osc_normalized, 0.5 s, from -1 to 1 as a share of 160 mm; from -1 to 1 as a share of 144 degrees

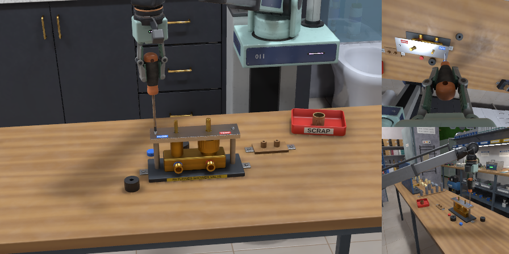R 833 -458 272, 0 0 -100, 21 -98 0, 30. Base. Camera 2130 -461 798, -89 6 -46, 8 100 -2

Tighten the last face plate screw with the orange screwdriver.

[0.002, 0.006, 0.012, 0.001, 0.000, 0.369, 0.56, 0.000, 0.000, 0.000]
